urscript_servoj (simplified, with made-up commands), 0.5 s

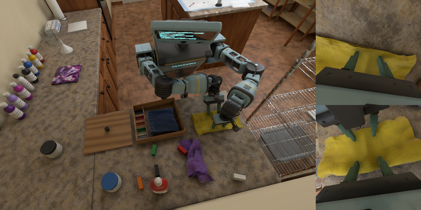R joints 132 -7 -98 94 67 -88 106, 493 116 932, 56 -3 -83, -6 -100 -1, 54. L joints 127 21 -93 76 98 -92 52, 584 110 928, -4 0 -100, -5 -100 0, 54. Torso joints 363. Base. Camera 932 -287 1763, -57 7 -82, 19 98 -5
right: servoj([2.2968, -0.1188, -1.7181, 1.6362, 1.1757, -1.5311, 1.8471])
right: rq_move(130)
left: servoj([2.2126, 0.3677, -1.6253, 1.3273, 1.7086, -1.6098, 0.9113])
left: rq_move(130)
set_torso([0.363])
set_base([0.000, 0.000, 0.0000])

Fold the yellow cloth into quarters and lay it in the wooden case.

right: servoj([2.2870, -0.1174, -1.7256, 1.6252, 1.1662, -1.5217, 1.8395])
left: servoj([2.2004, 0.3682, -1.6279, 1.3307, 1.7000, -1.5998, 0.9136])
